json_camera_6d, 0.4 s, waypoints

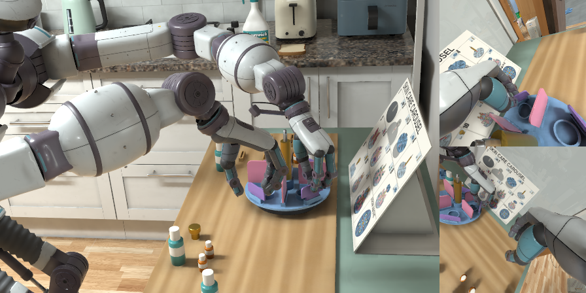R 68 80 1248, 7 90 42, 99 -13 10, 38, tips 21 29 153, 34 87 155, 9 87 155. L 233 88 1489, 11 92 38, -58 -25 78, 0, tips 21 -47 153, 33 -66 155, 8 -67 154. Base. Camera 821, -8 -90 -42
{"right": {"position": [0.068, 0.080, 1.248], "rotation": [-0.144, -0.411, 0.900, 0.987, -0.127, 0.100], "gripper": 0.038, "thumb": [0.021, 0.029, 0.153], "index": [0.034, 0.087, 0.155], "middle": [0.009, 0.087, 0.155]}, "left": {"position": [0.233, 0.088, 1.489], "rotation": [-0.806, 0.308, -0.505, -0.581, -0.249, 0.775], "gripper": 0.000, "thumb": [0.021, -0.047, 0.153], "index": [0.033, -0.066, 0.155], "middle": [0.008, -0.067, 0.154]}, "base": [0.000, 0.000, 0.000]}

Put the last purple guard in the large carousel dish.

{"right": {"position": [0.068, 0.080, 1.248], "rotation": [-0.144, -0.411, 0.900, 0.987, -0.127, 0.100], "gripper": 0.038, "thumb": [0.022, 0.029, 0.153], "index": [0.034, 0.086, 0.155], "middle": [0.009, 0.087, 0.155]}, "left": {"position": [0.234, 0.095, 1.492], "rotation": [-0.806, 0.308, -0.505, -0.580, -0.249, 0.775], "gripper": 0.000, "thumb": [0.022, -0.057, 0.149], "index": [0.032, -0.059, 0.152], "middle": [0.008, -0.062, 0.152]}, "base": [0.000, 0.000, 0.000]}
